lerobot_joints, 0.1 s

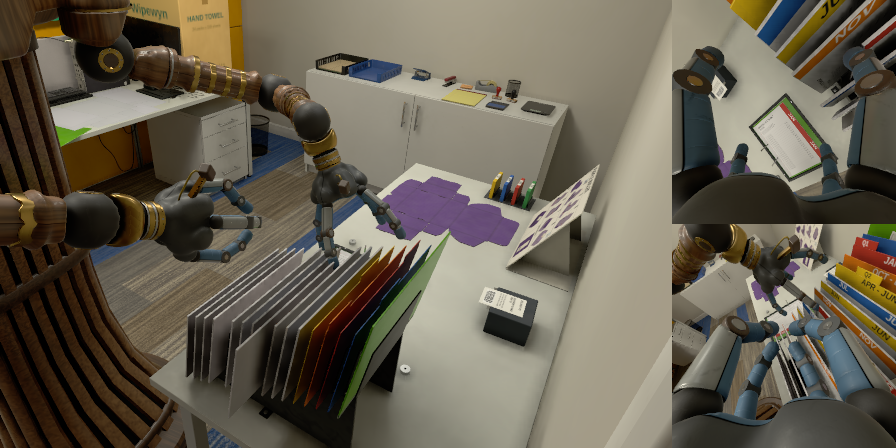R joints 59 104 -110 134 -17 -6 -96, 592 -9 431, 36 85 -39, 19 -47 -86, 28, tips 0 -24 179, 24 0 178, 0 24 179, -24 0 179. L joints 55 73 -87 115 54 -79 136, 753 218 302, 49 -10 -87, -20 -98 0, 195, tips 0 109 179, 110 0 179, 0 -110 179, -110 0 179. Torso joints 401. Base. Camera 988 -654 896, -27 81 -53, 93 35 6
{"right_j1.pos": 59.2, "right_j2.pos": 103.9, "right_j3.pos": -110.1, "right_j4.pos": 134.0, "right_j5.pos": -16.9, "right_j6.pos": -5.6, "right_j7.pos": -95.7, "right_grip.pos": 14, "right_thumb_x.pos": 0.0, "right_thumb_y.pos": -23.5, "right_thumb_z.pos": 178.7, "right_index_x.pos": 23.6, "right_index_y.pos": -0.5, "right_index_z.pos": 178.4, "right_middle_x.pos": 0.1, "right_middle_y.pos": 24.0, "right_middle_z.pos": 178.9, "right_ring_x.pos": -24.0, "right_ring_y.pos": -0.1, "right_ring_z.pos": 178.5, "left_j1.pos": 55.2, "left_j2.pos": 72.9, "left_j3.pos": -86.8, "left_j4.pos": 114.7, "left_j5.pos": 53.9, "left_j6.pos": -79.0, "left_j7.pos": 136.5, "left_grip.pos": 100, "left_thumb_x.pos": 0.0, "left_thumb_y.pos": 109.2, "left_thumb_z.pos": 179.1, "left_index_x.pos": 109.8, "left_index_y.pos": 0.0, "left_index_z.pos": 178.8, "left_middle_x.pos": 0.0, "left_middle_y.pos": -109.8, "left_middle_z.pos": 178.8, "left_ring_x.pos": -109.8, "left_ring_y.pos": 0.0, "left_ring_z.pos": 178.8, "t1.pos": 400.9, "forward.pos": 0.0, "left.pos": 0.0, "turn_left.pos": 0.0}

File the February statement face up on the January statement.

{"right_j1.pos": 66.0, "right_j2.pos": 99.9, "right_j3.pos": -107.5, "right_j4.pos": 128.3, "right_j5.pos": -23.3, "right_j6.pos": 9.9, "right_j7.pos": -100.8, "right_grip.pos": 14, "right_thumb_x.pos": 0.0, "right_thumb_y.pos": -23.2, "right_thumb_z.pos": 178.9, "right_index_x.pos": 23.5, "right_index_y.pos": -0.4, "right_index_z.pos": 178.5, "right_middle_x.pos": -0.2, "right_middle_y.pos": 23.4, "right_middle_z.pos": 179.4, "right_ring_x.pos": -23.9, "right_ring_y.pos": -0.1, "right_ring_z.pos": 178.6, "left_j1.pos": 55.2, "left_j2.pos": 72.9, "left_j3.pos": -86.8, "left_j4.pos": 114.6, "left_j5.pos": 53.9, "left_j6.pos": -79.1, "left_j7.pos": 136.5, "left_grip.pos": 100, "left_thumb_x.pos": 0.0, "left_thumb_y.pos": 109.8, "left_thumb_z.pos": 178.8, "left_index_x.pos": 109.9, "left_index_y.pos": 0.0, "left_index_z.pos": 178.8, "left_middle_x.pos": 0.0, "left_middle_y.pos": -109.9, "left_middle_z.pos": 178.8, "left_ring_x.pos": -109.9, "left_ring_y.pos": 0.0, "left_ring_z.pos": 178.8, "t1.pos": 400.8, "forward.pos": -0.1, "left.pos": -0.1, "turn_left.pos": 0.0}
